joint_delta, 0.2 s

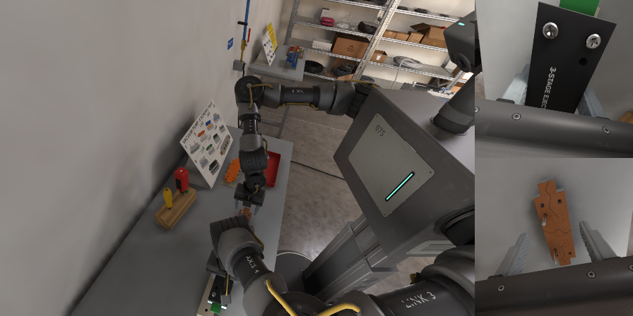R joints 86 14 -121 110 -60 -14 112, 413 -123 117, 0 0 -100, -95 32 0, 70. L joints 86 17 -113 93 -66 -6 57, 504 142 137, 0 0 -100, 95 -32 0, 56. Torso joints 926. Base. Camera 558 360 862, -11 -72 -68, -99 5 11

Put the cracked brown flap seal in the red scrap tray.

R479476500457506500487500 L502501501503498501502490 B500500500
